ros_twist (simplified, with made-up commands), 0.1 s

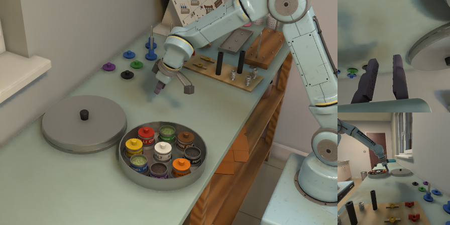R 614 6 105, 34 -1 -94, 0 100 -1, 26. Camera 77 1107 920, 33 -73 -59, -89 -44 5

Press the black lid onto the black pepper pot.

twist: {linear: {x: 0.190, y: -0.134, z: -0.008}, angular: {x: 0.00, y: 0.00, z: 0.00}}
gripper: {position: 0.026}
